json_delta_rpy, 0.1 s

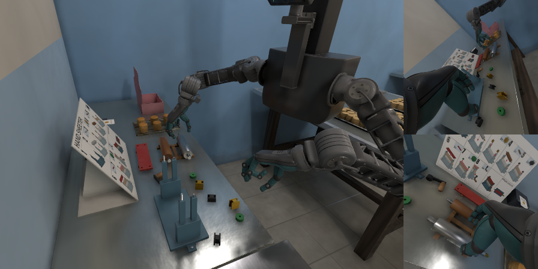R 465 -277 103, -24 8 -97, 91 -32 -25, 60, tips 15 9 124, 24 84 126, 6 85 125, -10 40 67. L 518 208 171, 29 -19 -94, -26 93 -27, 34, tips 15 -22 124, 24 -71 125, 7 -72 125, -10 -40 66. Base. Camera 949 498 588, -54 -69 -48, -80 61 3

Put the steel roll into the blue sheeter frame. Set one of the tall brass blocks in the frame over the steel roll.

{"left": {"position": {"x": 0.6, "y": -7.1, "z": -9.0}, "rotation": {"roll": 1.7, "pitch": -1.2, "yaw": -3.3}}}
